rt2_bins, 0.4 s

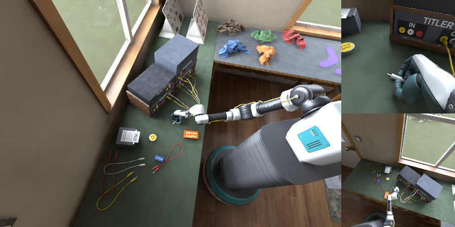R 551 -393 -4, 39 31 -86, 63 -78 0, 0, tips 18 35 105, 19 56 107, 7 44 69, -10 40 61, -21 40 55. Base. Camera 715 83 1054, -13 -46 -88, -98 21 3

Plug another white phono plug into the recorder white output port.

0 127 128 132 128 127 126 255 128 128 128 128 127 128 128 128 125 128 129 126 128 129 126 128 128 128
